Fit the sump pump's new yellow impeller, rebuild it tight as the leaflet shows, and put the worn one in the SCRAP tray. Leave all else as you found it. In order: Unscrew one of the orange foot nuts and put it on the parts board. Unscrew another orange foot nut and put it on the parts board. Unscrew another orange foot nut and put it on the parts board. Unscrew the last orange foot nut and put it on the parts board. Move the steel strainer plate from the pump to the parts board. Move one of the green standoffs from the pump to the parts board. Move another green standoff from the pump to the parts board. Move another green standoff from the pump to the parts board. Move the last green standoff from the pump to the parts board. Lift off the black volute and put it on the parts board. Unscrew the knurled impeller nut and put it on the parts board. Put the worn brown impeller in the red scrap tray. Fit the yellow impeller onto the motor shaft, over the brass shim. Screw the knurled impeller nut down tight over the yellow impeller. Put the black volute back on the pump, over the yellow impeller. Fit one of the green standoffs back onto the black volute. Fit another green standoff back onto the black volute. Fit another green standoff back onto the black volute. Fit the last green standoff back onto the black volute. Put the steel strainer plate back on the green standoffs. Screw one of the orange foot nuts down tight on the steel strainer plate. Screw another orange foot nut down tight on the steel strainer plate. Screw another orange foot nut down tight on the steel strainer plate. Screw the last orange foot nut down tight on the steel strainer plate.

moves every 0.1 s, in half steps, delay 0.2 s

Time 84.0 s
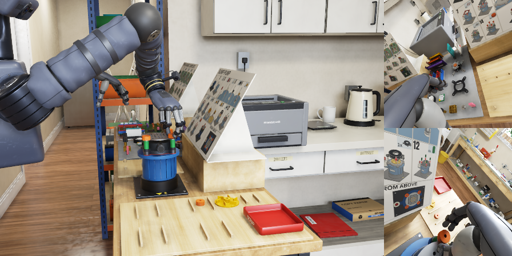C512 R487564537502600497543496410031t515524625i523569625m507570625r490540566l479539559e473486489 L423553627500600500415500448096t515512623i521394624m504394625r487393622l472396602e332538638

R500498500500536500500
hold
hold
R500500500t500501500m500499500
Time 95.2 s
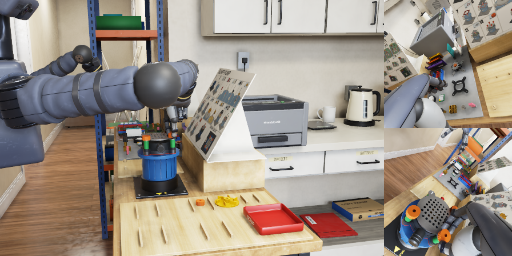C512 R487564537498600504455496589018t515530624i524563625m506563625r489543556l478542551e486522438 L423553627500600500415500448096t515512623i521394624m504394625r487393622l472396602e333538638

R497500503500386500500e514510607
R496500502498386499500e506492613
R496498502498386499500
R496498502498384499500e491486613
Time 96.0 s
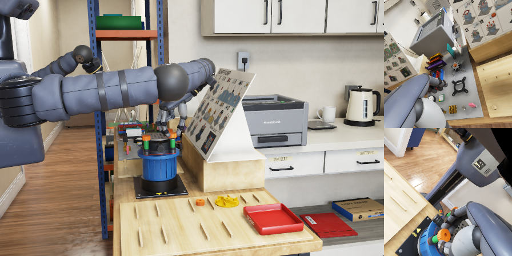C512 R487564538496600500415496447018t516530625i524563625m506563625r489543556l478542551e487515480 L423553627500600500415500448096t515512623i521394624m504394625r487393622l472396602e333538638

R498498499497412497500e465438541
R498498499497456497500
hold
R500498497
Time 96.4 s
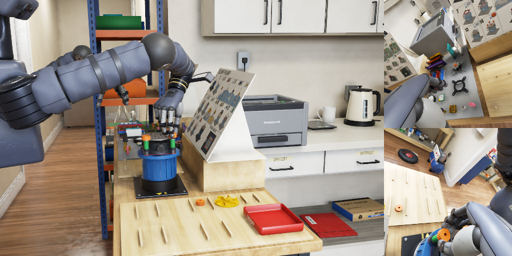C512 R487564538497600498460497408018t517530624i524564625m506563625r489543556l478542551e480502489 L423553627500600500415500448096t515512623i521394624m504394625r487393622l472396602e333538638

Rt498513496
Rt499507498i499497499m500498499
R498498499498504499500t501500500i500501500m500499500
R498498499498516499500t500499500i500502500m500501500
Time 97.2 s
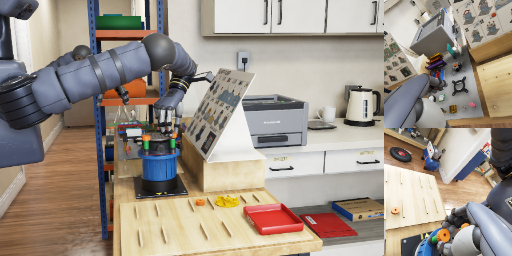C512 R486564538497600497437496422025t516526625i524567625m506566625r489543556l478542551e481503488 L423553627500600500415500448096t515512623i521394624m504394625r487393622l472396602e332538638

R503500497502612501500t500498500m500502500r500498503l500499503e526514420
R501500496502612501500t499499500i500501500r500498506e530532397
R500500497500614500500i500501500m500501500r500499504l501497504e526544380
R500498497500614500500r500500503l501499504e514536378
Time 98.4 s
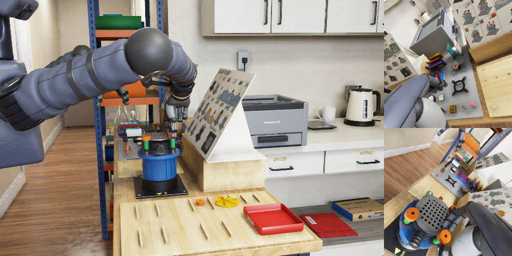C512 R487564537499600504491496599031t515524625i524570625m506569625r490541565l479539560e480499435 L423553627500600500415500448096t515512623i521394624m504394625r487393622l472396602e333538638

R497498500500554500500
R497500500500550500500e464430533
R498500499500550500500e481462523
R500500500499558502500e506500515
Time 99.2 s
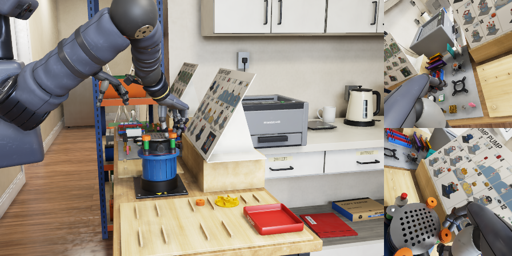C512 R487564537503600503579496561031t515524625i524570625m506569625r490541566l479539560e476486444 L423553627500600500415500448096t515512623i521394624m504394625r487393622l472396602e333538638

R499500504500612500500
R497500503498614499500
R499502502497614500500e478488615
R500502500499614502500
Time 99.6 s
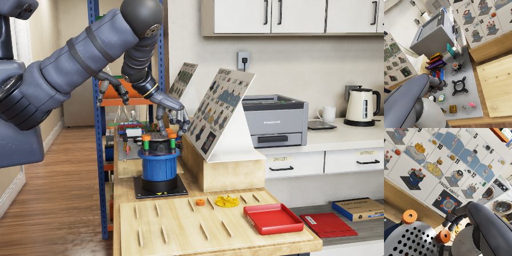C512 R487564538504600501600496494031t515524625i524570625m506569625r490541566l479539560e475482467 L423553627500600500415500448096t515512623i521394624m504394625r487393622l472396602e333538638

R498500499499614502500e485512589
R497500500497612503500
R499502502497612503500
R500502500499612502500e496526549
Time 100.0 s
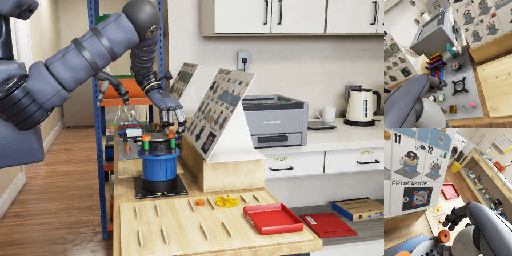C512 R487564537503600497560496420031t515524625i524570625m506569625r490541566l479539560e472484486 L423553627500600500415500448096t515512623i521394624m504394625r487393622l472396602e333538638

R500500500500578500500
R500498500500532500500
hold
hold
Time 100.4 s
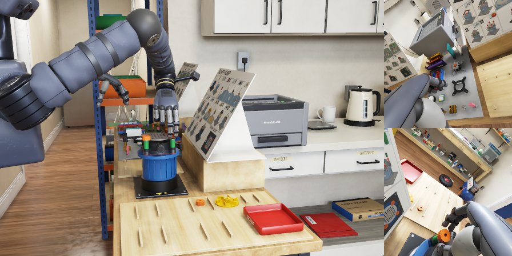C512 R487564537500600496508496400031t515524625i524570625m506569625r490541566l479539560e472488493 L423553627500600500415500448096t515512623i521394624m504394625r487393622l472396602e333538638

hold
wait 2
R499502502
hold
hold
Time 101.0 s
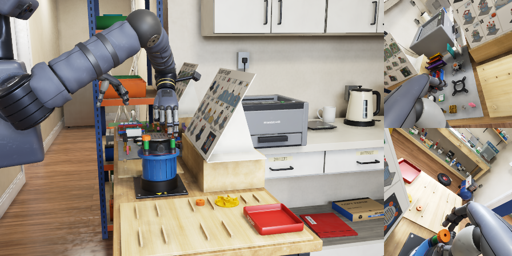C512 R487564537500600496508496400031t515524625i524570625m506569625r490541566l479539560e472488493 L423553627500600500415500448096t515512623i521394624m504394625r487393622l472396602e332538638

Rt500503500i500499500m500499500
R501498498500498500500t500506500i500496500m500495500
R501498498500496500500t500506500i500496500
R498500499500492500500t500506500i500496500m500495500
R498500499500476500500t500500499i500496500m500495500
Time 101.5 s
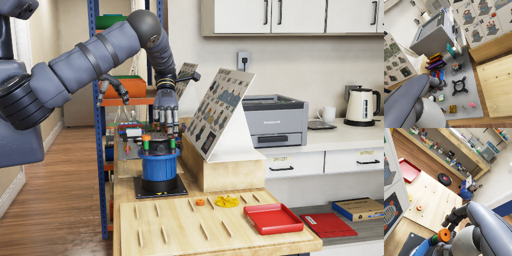C512 R487564538500600496509496400024t515528625i524567625m506566625r490541566l479539560e472488493 L423553627500600500415500448096t515512623i521394624m504394625r487393622l472396602e332538638

R500500500500452500500i500495500m499500500e492480488
R500500500500424500500t499505499i499499500m500499499
R498500499500400500500t500511498i499498499m500497498r500500498l500500498
R498500499502390501500t500515497i499496499m500494498r500500497e520490430
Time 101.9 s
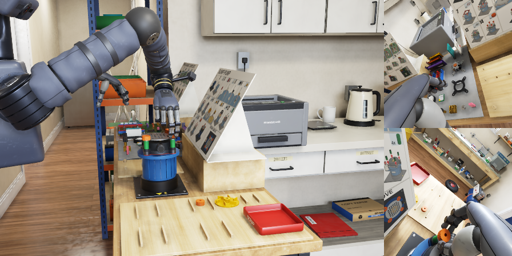C512 R487564537501600496535496407021t516528624i524564626m506564626r490541566l479539560e471484490 L423553627500600500415500448096t515512623i521394624m504394625r487393622l472396602e333538638

R501500498502388501500t500514496i499495498r500500497l501500497
R501500498501388498500t500512497i499494498m500493498r500500497
R501498498501388498500r500500497l501501498
R501500498500388500500r500500497l500500498e519514385
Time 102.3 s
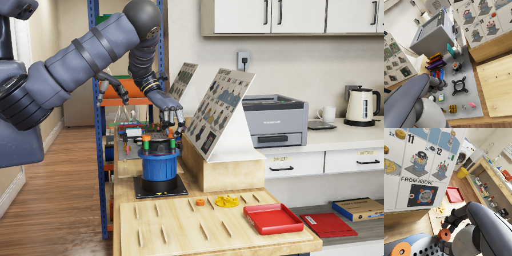C512 R487564537503600498593497464019t516531624i524564625m506564625r490540563l479539557e475483473 L423553627500600500415500448096t515512623i521394624m504394625r487393622l472396602e333538638

R502500501500390500500
R500500500503396500500r500501497l500500498e510536386
R500500500503400500500
R502498501501410498500t501513496r500501498l501501498
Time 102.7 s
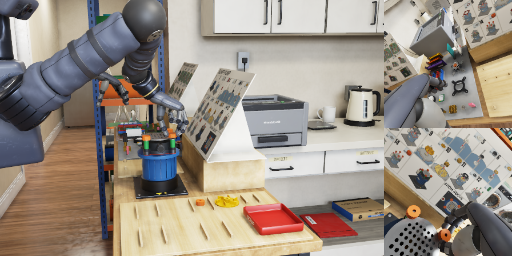C512 R487564537503600501589497545019t515530625i524564625m506564625r490540560l479540555e478488448 L423553627500600500415500448096t515512623i521394624m504394625r487393622l472396602e333538638

R500498503500424500500
R500500503500432500500r500501498l500501498e507540461
R500500503503434500500e513556469
R500498503502434501500e521572478
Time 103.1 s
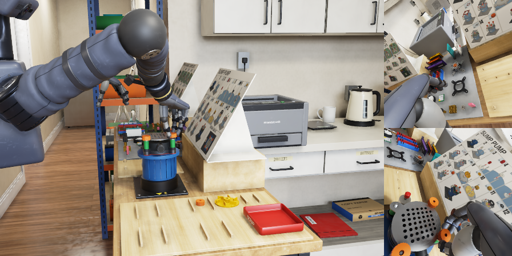C512 R487564537502600503544497590019t515530625i524564625m506563625r490541557l479541552e479497435 L423553627500600500415500448096t515512623i521394624m504394625r487393622l472396602e333538638

R499498502500434500500e525582492
R499500502500432500500e525584505
R500502503500420500500e526588528
R499502502499408502500e527584549
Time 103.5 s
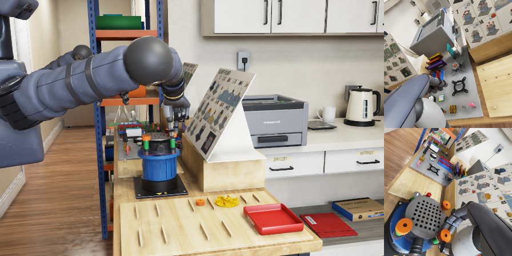C512 R487564537500600504496496600019t515530625i524563625m506563625r490542556l478541551e484513433 L423553627500600500415500448096t515512623i521394624m504394625r487393622l472396602e332538638

R499502502499398502500
R499502502499390502500
R497500503500386500500
R496500502500386500500e508492614
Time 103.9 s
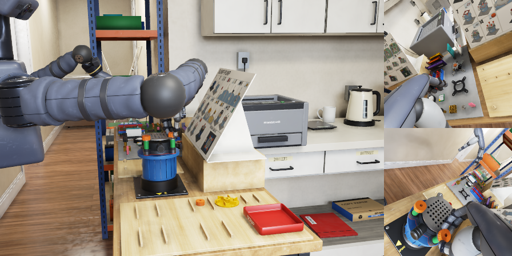C512 R487564537498600503432496574018t515530624i524564625m506563625r490542556l478541551e489526447 L423553627500600500415500448096t515512623i521394624m504394625r487393622l472396602e333538638

R496500502497386500500
R496498502496386499500e491478616
R496498502496390499500e481450597
R496498502498398499500e474422583
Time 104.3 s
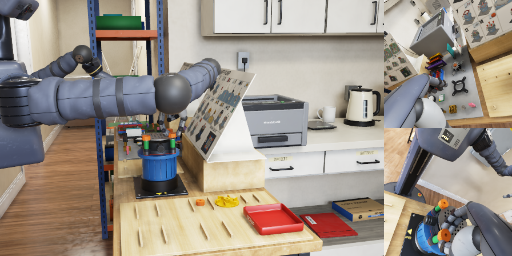C512 R487564537496600501401496487018t515530624i524564625m506563625r490542556l478541551e490524471 L423553627500600500415500448096t515512623i521394624m504394625r487393622l472396602e333538638

R496498502498400499500e464404574
R497498500497394497500e456406567
R497496500497404497500e461430549
R498494499496444499500
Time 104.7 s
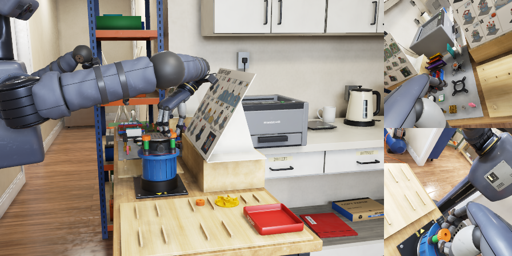C512 R487564538497600499431497428018t516530624i524564625m506563625r490542556l478541551e483506487 L423553627500600500415500448096t515512623i521394624m504394625r487393622l472396602e333538638

R498492499
R498494499498496499500
Rt500511497i499496499m500495497r499501500l500501500
hold
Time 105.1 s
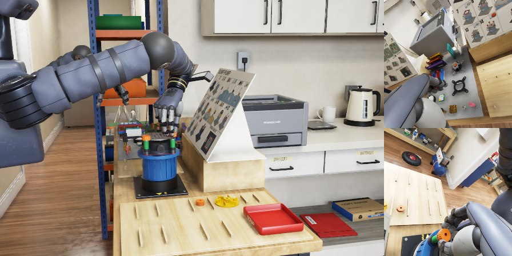C512 R487563538497600497460496408018t515531624i524564625m506564626r490542556l478541551e480501490 L423553627500600500415500448096t515512623i521394624m504394625r487393622l472396602e333538638

hold
R501492498498512499500m500494498e494488500
R501482498500522500500e494482498
R500476494500524500500e498486490
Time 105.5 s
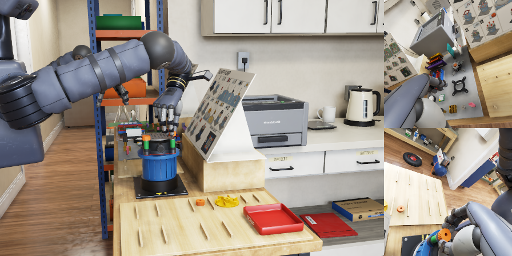C512 R487562538498600496457496410019t515531624i524564625m506564625r489543556l478542551e480500490 L423553627500600500415500448096t515512623i521394624m504394625r487393622l472396602e333538638

R500476487500526500500e501488483
R506480471500532500500e508490462
R508486457500536500500e513488448
R506492458499532502500
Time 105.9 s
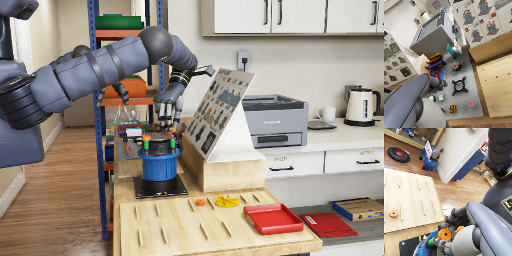C512 R487558536498600497442496419019t515531624i524564625m506564625r489543556l478542551e480497485 L423553627500600500415500448096t515512623i521394624m504394625r487393622l472396602e333538638

R504498467499524502500
R505500460500530500500
R508502444500542500500
R513510417502564501500
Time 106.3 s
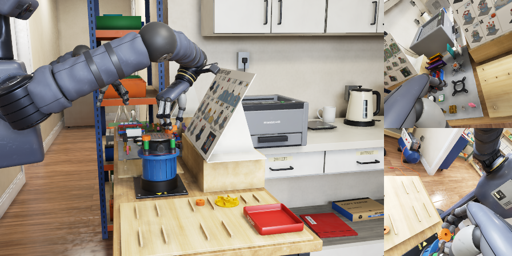C512 R488556527497600497425496434019t515531624i524564625m506564625r489543556l478542551e483496474 L423553627500600500415500448096t515512623i521394624m504394625r487393622l472396602e333538638

R518518392502586501500t502510498
R517526384502596501500t502511497i499495499m500493498e495550323
R516538385499600502500t502512497e478576319
R515556395499602502500t501512497
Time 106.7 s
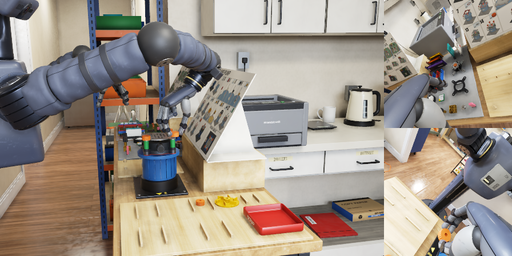C512 R491559508496600500402496483019t516530625i524564625m506564625r489543556l478542551e483502442 L423553627500600500415500448096t515512623i521394624m504394625r487393622l472396602e333538638

R515572405500604500500e434584342
R512590418500602500500
R509604431500598500500
R506608453500590500500
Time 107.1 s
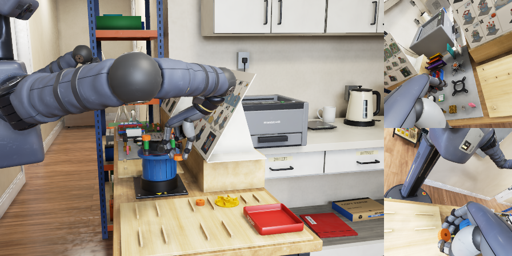C512 R494573486497600503418496557019t516531625i524565625m507564625r489543556l478542551e470521408 L423553627500600500415500448096t515512623i521394624m504394625r487393622l472396602e333538638

R502604473500578500500
R500580487500556500500
R501554496501536498500
R500538500501520498500
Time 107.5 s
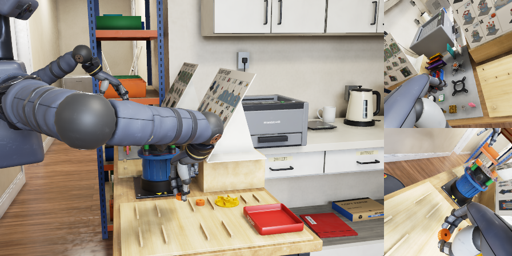C512 R495596476498600504469496595019t516531625i524565625m507564625r489543556l478542551e456530395 L423553627500600500415500448096t515512623i521394624m504394625r487393622l472396602e333538638

R498532499500510500500
R500528500
R500528500
R500516500
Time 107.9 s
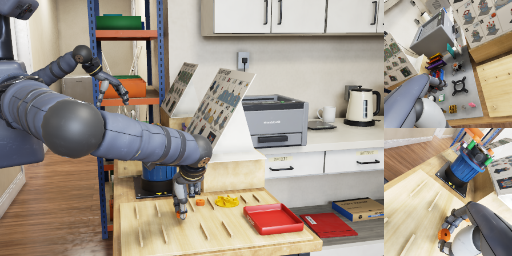C512 R495604476499600504482495598019t516531625i524565625m507564625r489543556l478542551e456531394 L423553627500600500415500448096t515512623i521394624m504394625r487393622l472396602e333538638

R500504500
hold
Rt499512497m499493497
Rt499509498i500496499m499495498
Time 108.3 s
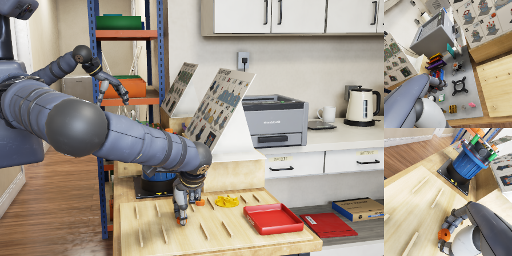C512 R495607476499600504482496598019t516531625i524565625m507564625r489543556l478542551e456531395 L423553627500600500415500448096t515512623i521394624m504394625r487393622l472396602e333538638

Rt500503499i500499499m500498499
R500500500t500499500i500501500m501501500
R500478500t500498500i500502500m501502500
R500454500t500496500i500503500m500503500
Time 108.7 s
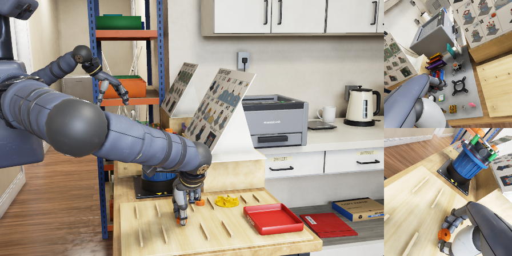C512 R495607476499600504482496598020t516530625i524566625m506565625r489543556l478542551e456531395 L423553627500600500415500448096t515512623i521394624m504394625r487393622l472396602e333538638

R498454499500504500500t500496500i500504500m500504500
R500464500500508500500t500494500i500505500m500505500r500498504l501498503
R502456501500520500500i500503500r500499504l500499503
R500440503500534500500t499497500r500498507l500499504
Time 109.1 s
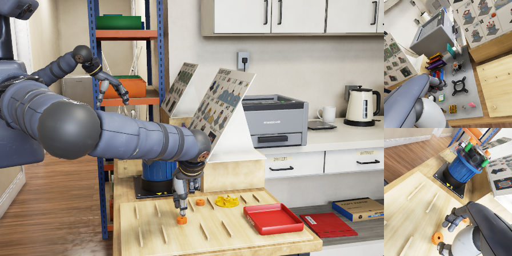C512 R495598476499600505485495599030t516525625i524570625m506569625r489542557l478541552e453531393 L423553627500600500415500448096t515512623i521394624m504394625r487393622l472396602e333538638

R499416507500552500500l500500503
R498398514500568500500r500499505l500500503
R498398524500574500500
R497412534499572502500l501500501
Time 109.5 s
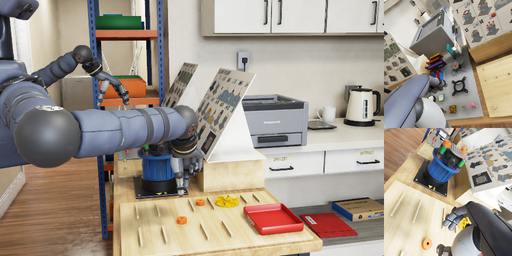C512 R495578479502600504529495595034t515522625i524571625m507571625r490540565l478541557e445533388 L423553627500600500415500448096t515512623i521394624m504394625r487393622l472396602e333538638

R496420541500570503500
R491434550500570503500l501499501
R485450561499570502500
R483460567500568500500
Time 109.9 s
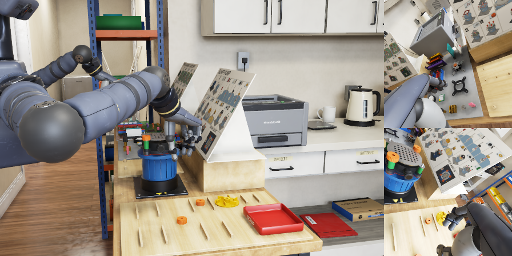C512 R494563487503600503569496572034t515522625i524571625m507571625r490540566l478540558e452529392 L423553627500600500415500448096t515512623i521394624m504394625r487393622l472396602e333538638

R480474564500562500500l500499501e590436592
R478488557500554500500
R482494540500540500500
R484498528502528501500
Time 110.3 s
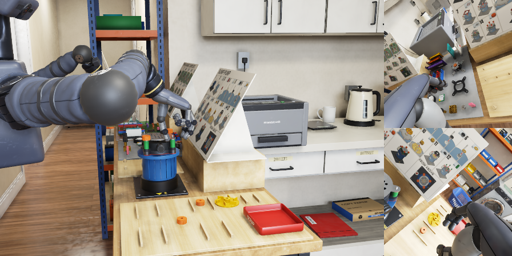C512 R490557500504600501594496533034t515522625i524571625m507571625r490540566l478539559e471517410 L423553627500600500415500448096t515512623i521394624m504394625r487393622l472396602e333538638

R481500531502530501500
R474502543500542500500
R461502564499560502500e547446652
R448502579499574502500e533438687
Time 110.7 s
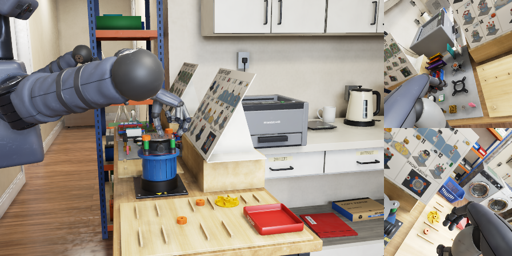C512 R485557509504600501600496501034t515522625i524571625m507571625r490540566l478539559e481510428 L423553626500600500415500448096t515512623i521394624m504394625r487393622l472396602e333538638

R436506588499582502500e501424700
R429508590500584500500e464412695
R438510573498574499500e446424653
R453514549500556500500e448448605
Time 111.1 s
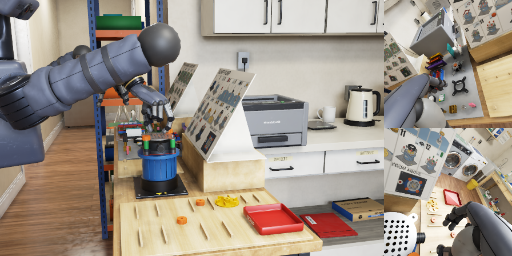C512 R473558526503600498586496450034t515522625i524571625m507571625r490540566l478539559e482493470 L423553627500600500415500448096t515512623i521394624m504394625r487393622l472396602e333538638

R475516526502538501500e464468558
R494514508502524501500e480484527
R500518500502524501500e484486518
R500522500502532501500e483488523
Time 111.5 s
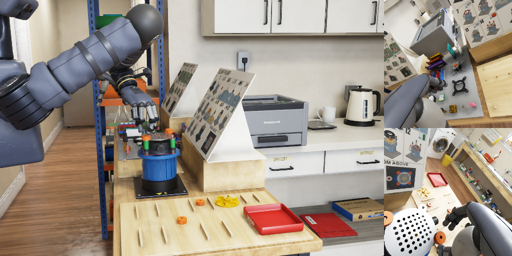C512 R466561534503600497566496425034t515522625i524571625m507571625r490540566l478539559e473485486 L423553627500600500415500448096t515512623i521394624m504394625r487393622l472396602e333538638

R499518502500526500500e490496518
R500508500500512500500
hold
hold
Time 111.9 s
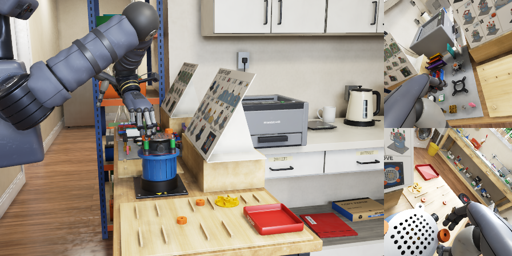C512 R466565534502600497551496414034t515522625i524571625m507571625r490540566l478539559e471484489 L423553627500600500415500448096t515512623i521394624m504394625r487393622l472396602e333538638

hold
hold
R499500502500498500500t500506500i500495500m500495500
hold
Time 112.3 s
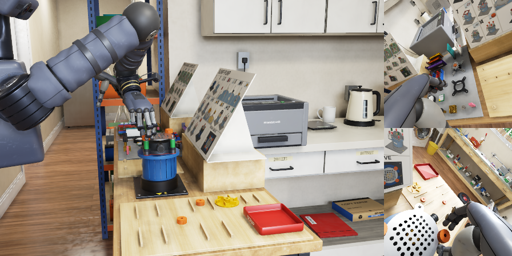C512 R467565533502600497551496414034t515522625i524571625m507571625r490540566l478539559e471484489 L423553627500600500415500448096t515512623i521394624m504394625r487393622l472396602e333538638

R500500500500498500500t500506500i500495500m500495500
Rt500505500i500495500m500495500
R500500500500496500500t500505500i500495500m500495500
R500500500500492500500t500500499i500498500m500499500
